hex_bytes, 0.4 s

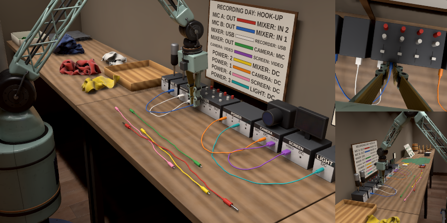R 134 633 1588, 9 99 6, 55 0 -84, 12. Base. Camera 686, 0 40 92, 100 -1 0

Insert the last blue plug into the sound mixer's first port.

80C7FF8077F98007FFDC5800800803
